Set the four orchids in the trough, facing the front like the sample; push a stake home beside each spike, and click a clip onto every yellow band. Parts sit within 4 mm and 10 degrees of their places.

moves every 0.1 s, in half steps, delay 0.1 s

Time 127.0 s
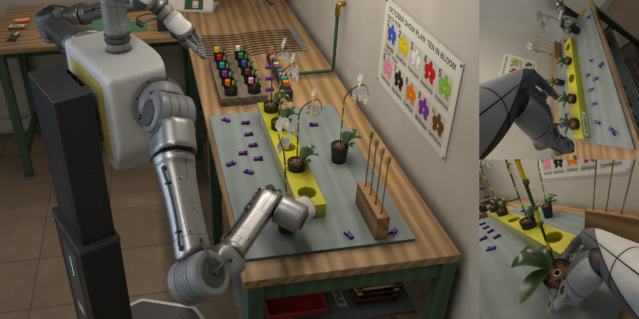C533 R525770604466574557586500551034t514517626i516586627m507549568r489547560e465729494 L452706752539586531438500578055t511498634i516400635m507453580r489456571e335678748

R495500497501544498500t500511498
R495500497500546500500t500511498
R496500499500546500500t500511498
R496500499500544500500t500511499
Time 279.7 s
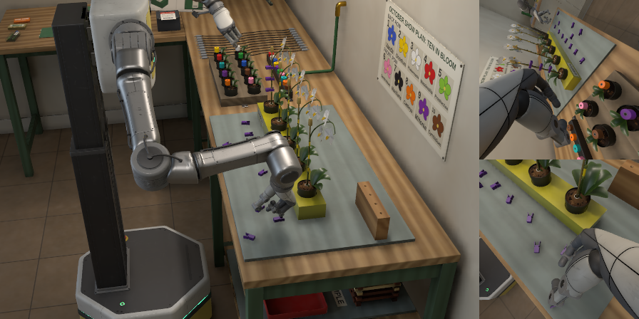C533 R509769604436576511566547558013t516530622i518572623m507546581r489543572e440714584 L488733833549587512476500597013t516470623i518429624m507453580r489456571e390641875

R498524447544464493500
R492528453541470483500e542496512
R485528460538476473500e524496506
R480526472532484471500
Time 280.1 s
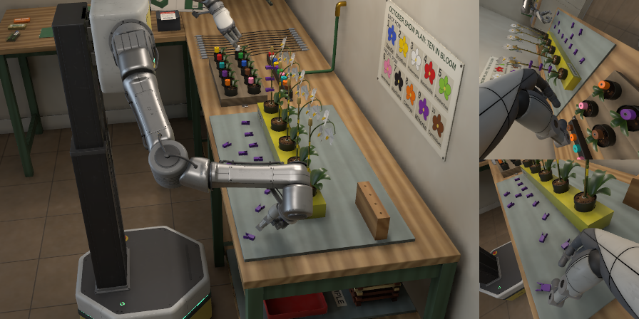C533 R509774595437576518553524581013t516530622i518572623m507546581r489543572e447714586 L488733833548587512476500597013t516470623i518429624m507453580r489456571e390641875

R478522489522490475500
R484516500512494484500
R492506502
hold
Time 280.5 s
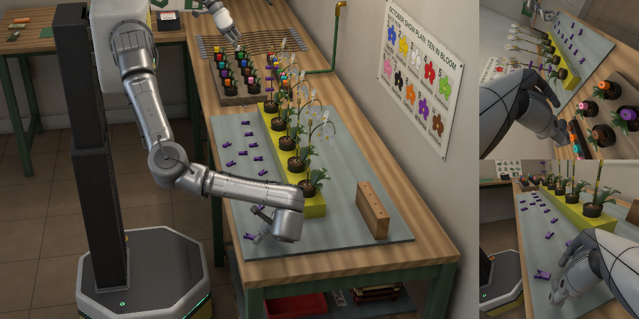C533 R506779591449582528548500588013t516530622i518572623m507546581r489543572e446716587 L488733832549587512476500597013t516470623i518429624m507453580r489456571e390641875

R498498501500500500500
hold
R491502504
R482510511498498501500
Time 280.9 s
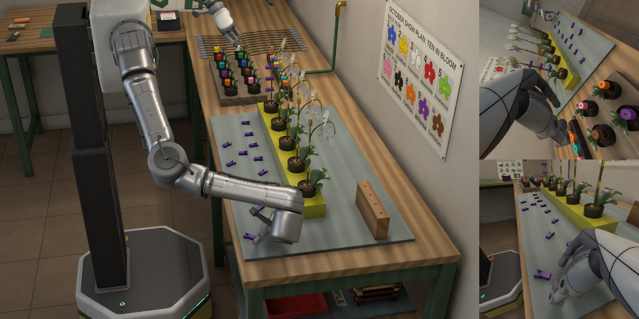C533 R506780592450582528548499588013t516530622i518572623m507546581r489543572e446716587 L488733833548587512476500597013t516470623i518429624m507453580r489456571e390641875

R473518515
R473522515499498498500
R478520512
R486514508
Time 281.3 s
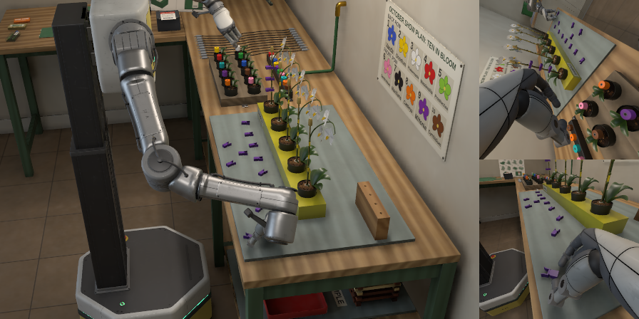C533 R501783594449582527547500588013t516530622i518572623m507546581r489543572e441718587 L488733833549587512476500597013t516470623i518429624m507453580r489456571e390641875

hold
R497504503t500500501
hold
Ri500500501
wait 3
Rt500501502
hold
hold
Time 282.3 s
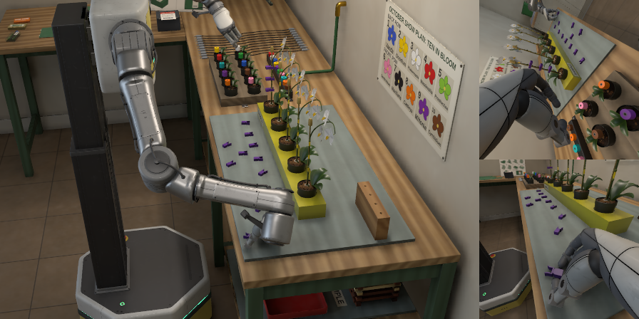C533 R500785595450582527547500589013t516530622i518571624m507546581r489543572e440719587 L488733833549587512476500597013t516470623i518429624m507453580r489456571e390641875

hold
hold
hold
hold
Rt500500501
Ri499500500
hold
hold
hold
hold
hold
Rt500499501
hold
hold
hold
hold
hold
hold
hold
hold
hold
hold
hold
Rt500500502
hold
hold
hold
hold
hold
Rt500499501
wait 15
R497496503
R497480503
R495464503500512500500t500499501
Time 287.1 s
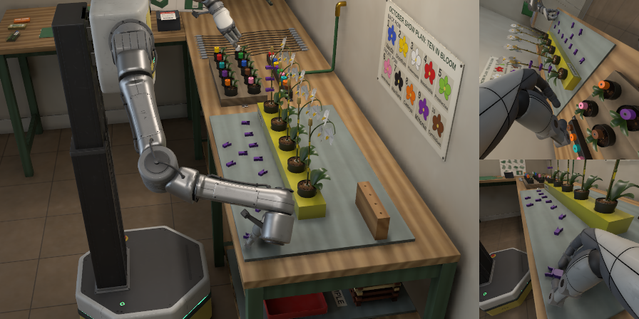C533 R500784595450582526546500589013t516530623i518572624m507546581r489543572e440719587 L488733833548587512476500597013t516470623i518429624m507453580r489456571e390641875

R493456506498530501500t500500499i500500499
R491460513496546499500
R487464522493556498500t500501499
R487470528489562499500i500500501
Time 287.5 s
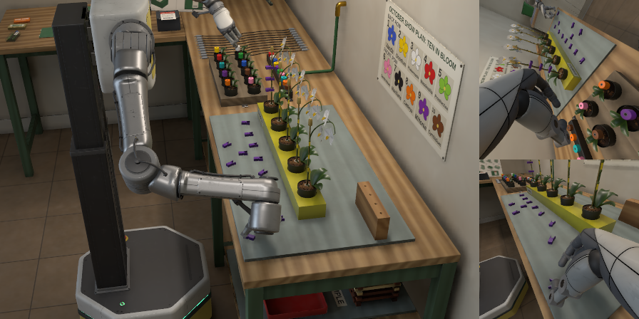C533 R499776597457583535566502575013t516530622i518572623m507546581r489543572e428716583 L488733832549587512476500597013t516470623i518429624m507453580r489456571e390641875

R488478532489564499500
R488486532491566498500
R489492528494566500500i500499500
R489496522498566499500
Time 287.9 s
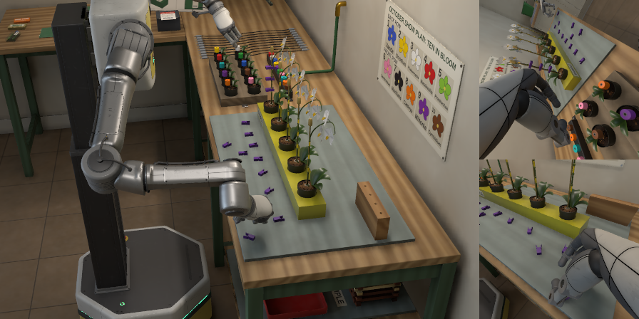C533 R498772604476587544592507538013t516530622i518572624m507547581r489543572e405714581 L488733833549587512476500597013t516470623i518429624m507453580r489456571e390641875

R490502517501566498500
R491506515503566497500
R491506513505564495500
R491508513506564492500
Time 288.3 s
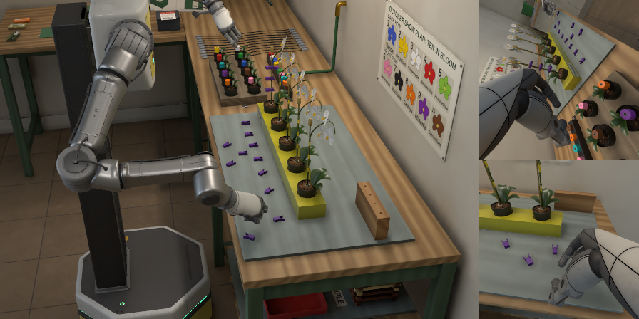C533 R497773608502586551599506487013t516530622i518572624m507547581r489543572e384720590 L488733833549587512476500597013t516470623i518429624m507453580r489456571e390641875

R491510513506564492500
R491516513506564492500
R493522512504564491500e472614660
R494532510502556491500e491602662
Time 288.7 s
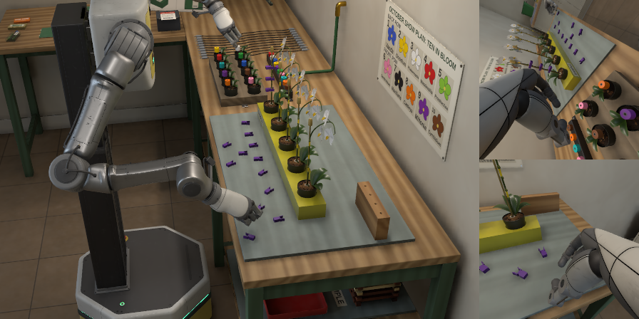C533 R497775609526583549586502450013t516530622i518572624m507547581r489543572e375734607 L488733833549587512476500597013t516470623i518429624m507453580r489456571e390641875

R496544509500542494500
R498548507501526498500
R499542502500512500500
R500528500
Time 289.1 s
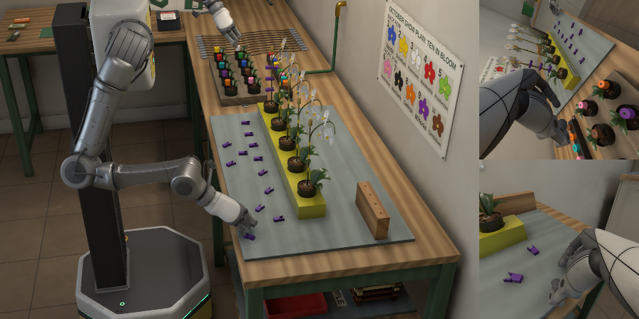C533 R497783611541582541570500429013t516530622i518572624m507547581r489543572e374750634 L488734833548587512476500597013t516470623i518429624m507453580r489456571e390641875

hold
R498504499
hold
hold
Ri500500499 L508506477501508502500t499502500i499497500
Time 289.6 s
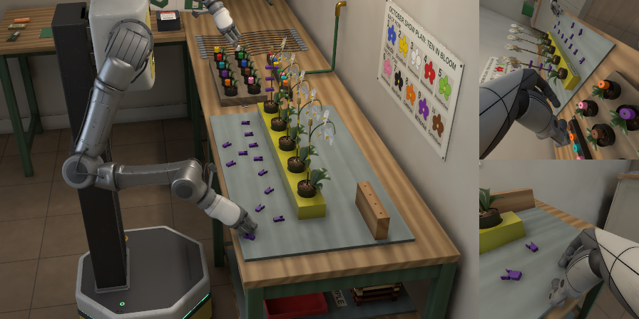C533 R497785611541582540570499428013t516530622i518572624m507547581r489543572e375751636 L488733833549587512476500597013t516470623i518429624m507453580r489456571e390641875

L521514453500520506500
L534524433500536508500
R499502498 L541530419503548512500
Rt500499501i500500501 L544536410506554513500e607624505
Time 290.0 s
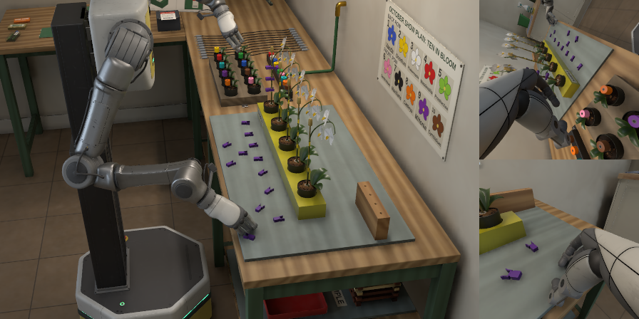C533 R497785611541582540570500428012t516531622i518572623m507547581r489543572e375751636 L492737825547588505490499599016t516472623i517426624m507453580r489456571e396653878

R499498498 L545540405506554515500e624614490
R498478499 L544546401507554517500
R499456502498496501500 L544552399507556519500
R499452519491480504500 L542556402507556517500
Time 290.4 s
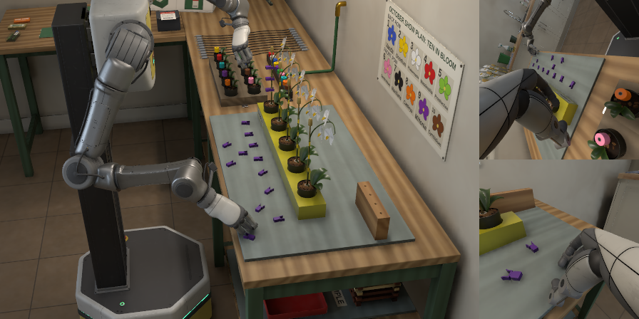C533 R497782611541582540570500428013t516530623i518572624m507547581r489543572e374751634 L502747802534593491534497594016t516472623i517426624m507453580r489456571e429683874

R500460539482462509500 L541556406506556515500
R497468567474450511500t500500499 L538556417506552513500
R493474591470446510500 L533554431506546513500
R492478610469446506500 L523548455504534509500
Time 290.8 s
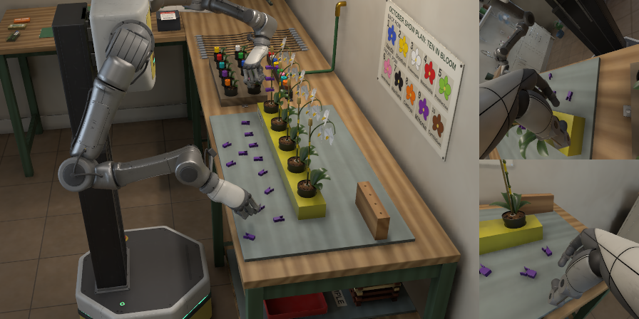C533 R497775619528589537584496446013t516530623i518572624m507547581r489543572e374746624 L510758786521597484565499576016t516472623i517426624m507453580r489456571e450694861

R493480622468444502500 L512538476503520505500
R491484629467444499500 L502520491502510501500
R491486629468444496500 L498506499
R491490622469446494500
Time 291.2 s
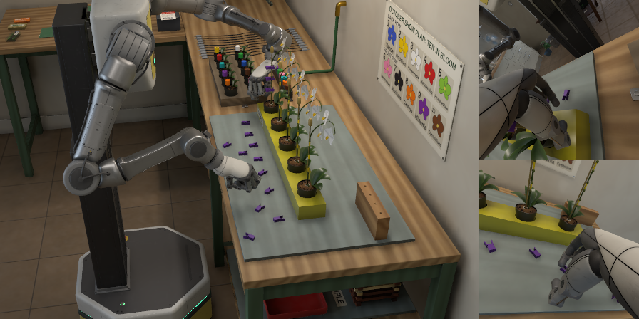C533 R494771645513597519599489489013t516530622i518572624m507547581r489543572e380746618 L513767779512598484578501563016t516472623i517426624m507453580r489456571e461700850

R493494616471446493500
R494498609473444491500
R495500605475442490500
R496500600474442488500
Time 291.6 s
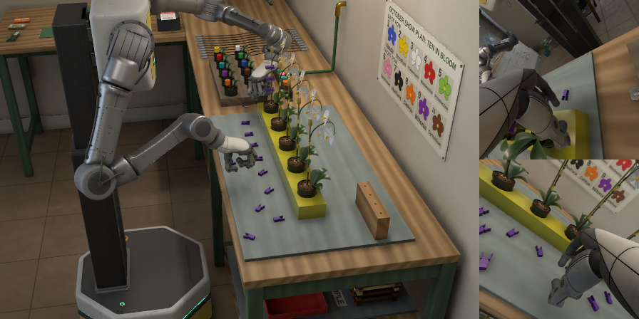C533 R493770665514599504596486524013t516530622i518572624m507547581r489543572e388748617 L513767779512598484578501563016t516472623i517426624m507453580r489456571e461700850

R499502598474444486500
R501506597476444486500
R501508597475442484500
R501508599476442481500
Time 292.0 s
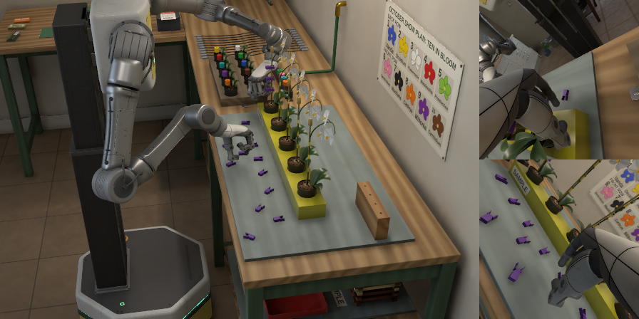C533 R494771685524597492577486563013t516530622i518572624m507547581r489543572e403751616 L513767779513598484578500563016t516472623i517426624m507453580r489456571e461700851

R503510605478442479500
R505510611480444478500
R506512614479444477500
R507514618483444474500
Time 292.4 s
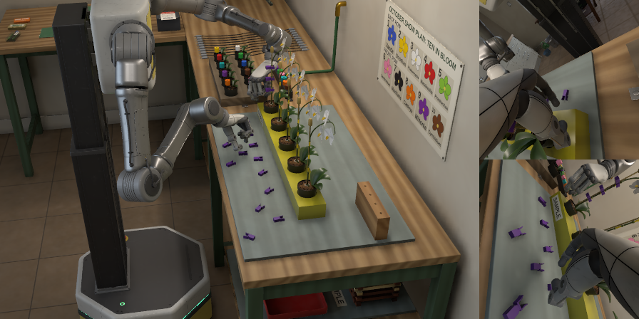C533 R495773707542590489544491589013t516530622i518572624m507547581r489543572e421753619 L513767779513598484578500563016t516472623i517426624m507453580r489456571e461700851

R507514618486444471500
R505516611490448470500
R503516596492452471500
R501516568496460478500
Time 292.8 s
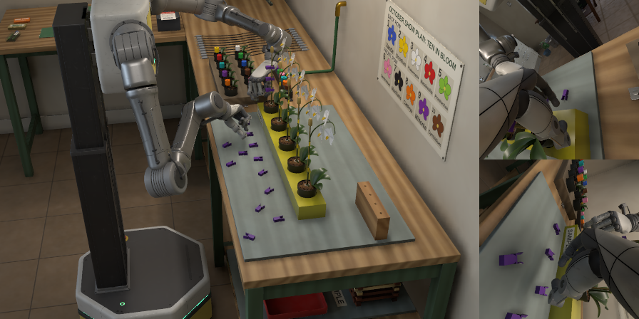C533 R498775731562579498506498600013t516530622i518572624m507547581r489543572e438755628 L513767779513598484578501563016t516472623i517426624m507453580r489456571e461700851

R503514541500472485500
R500510516502484491500
hold
R498498501
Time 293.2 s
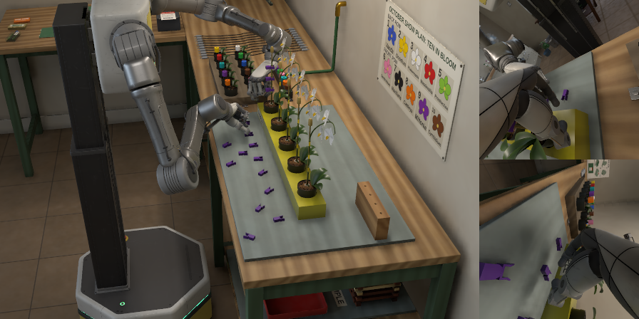C533 R499778741570571510486500599013t516530622i518572624m507547581r489543572e445754630 L513767779513598484578501563016t516472623i517426624m507453580r489456571e461700851

hold
hold
hold
R499510498500496500500
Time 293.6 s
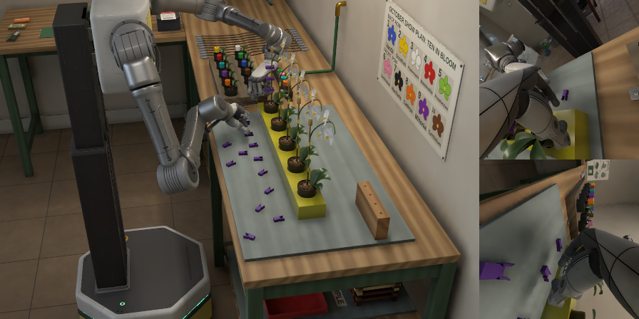C533 R499778742570570511485500599013t516530622i518572624m507547581r489543572e445753630 L513767779513598484578501563016t516472623i517426624m507453580r489456571e461700851

R499520498500492500500
R499524496501490502500
R499526496
R499520498500496500500
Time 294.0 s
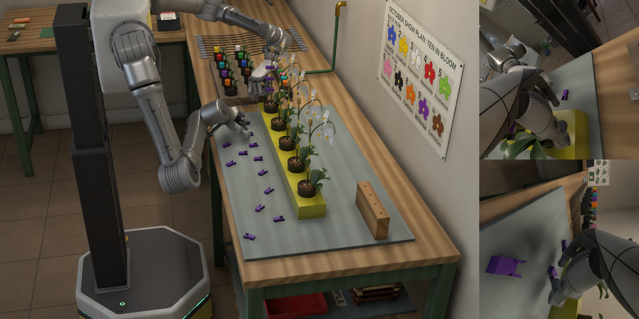C533 R499782741569571514480500598013t516530622i518572624m507547581r489543572e447752628 L513767779513598484578501563016t516472623i517426624m507453580r489456571e461700851

R498512501
hold
hold
Rt500501500i500498500 L499504498t500497500i500502500e503496497
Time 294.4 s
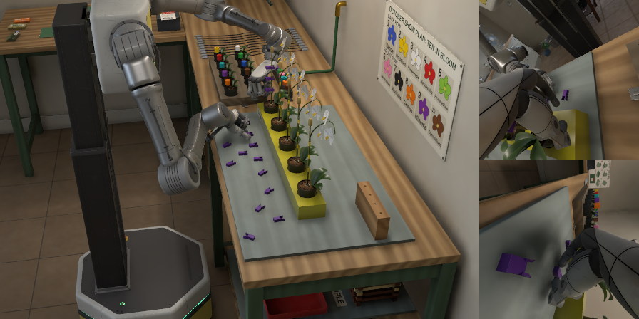C533 R499784742569570515478500598013t516530622i518571623m507546581r489543572e447752627 L513767779513598484578500563016t516472623i517426624m507453580r489456571e461700851

Rt501504500i501495500 L499510498t501494500i501506500
L500512500
Rt501504500 L498512501501500498500t501494500i501506500
R499502496t501504501i501495500 L498510499t501494500i501506500
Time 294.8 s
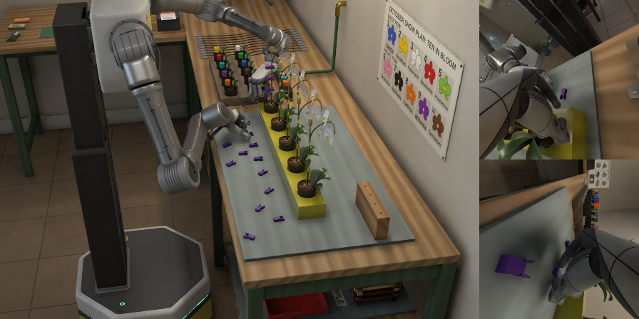C533 R499784742569571516478499598009t517533622i518570624m507546580r489543572e446752628 L513769779513598484578500563008t517467623i518431624m507453580r489456571e461700850

Rt501504501i501495500 L498510499t501494500i500506500
Rt501504500i501494499 L498508499t501494500i500506500
R501500496t501506500i501493499 L498506499t501494500i501506500
R501488496t501506500 L499506498t501494500i501506500
